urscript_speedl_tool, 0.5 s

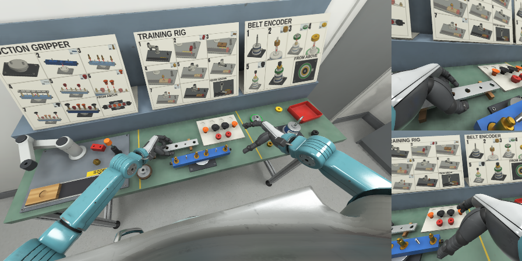R 195 488 317, -68 72 14, 20 0 98, 96, tips 15 -12 123, 21 106 124, 4 106 125. L -113 593 331, 71 68 17, 24 0 -97, 28, tips 15 -17 124, 16 -76 125, 6 -43 75. Base. Head -14 54. Camera 615, 0 81 58, 100 0 0

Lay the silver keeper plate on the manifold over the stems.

speedl(in_tool([0.000, 0.000, 0.000, 0.00, 0.00, 0.00]), a=5) # right
rq_move(0) # right
set_thumb([0.000, 0.000, 0.000]) # right
set_index([0.000, 0.000, 0.000]) # right
set_middle([0.000, 0.000, 0.000]) # right
speedl(in_tool([0.000, 0.000, 0.000, 0.00, 0.00, 0.00]), a=5) # left
rq_move(199) # left
set_thumb([0.000, -0.009, 0.000]) # left
set_index([0.000, 0.008, 0.000]) # left
set_middle([0.000, 0.000, 0.000]) # left
set_base([0.000, 0.000, 0.000])
set_head([0.00, 0.00])
